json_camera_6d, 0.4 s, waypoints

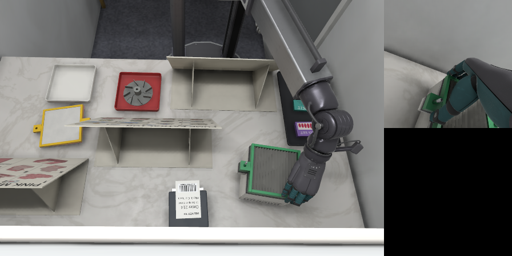R 314 169 754, 3 38 93, -32 88 -35, 90, tips 16 -10 122, 22 94 122, 4 96 123, -12 99 120, -28 89 104. Base. Camera 902, 3 -40 -92
{"arm": {"position": [0.314, 0.169, 0.754], "rotation": [0.948, 0.285, -0.143, -0.318, 0.881, -0.350], "gripper": 0.090, "thumb": [0.016, -0.010, 0.122], "index": [0.022, 0.094, 0.122], "middle": [0.004, 0.096, 0.123], "ring": [-0.012, 0.099, 0.120], "little": [-0.028, 0.089, 0.104]}, "base": [0.000, 0.000, 0.000]}

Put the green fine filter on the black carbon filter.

{"arm": {"position": [0.313, 0.167, 0.751], "rotation": [0.948, 0.285, -0.143, -0.318, 0.882, -0.349], "gripper": 0.093, "thumb": [0.016, -0.020, 0.116], "index": [0.022, 0.106, 0.118], "middle": [0.004, 0.109, 0.121], "ring": [-0.012, 0.109, 0.118], "little": [-0.028, 0.099, 0.100]}, "base": [0.000, 0.000, 0.000]}
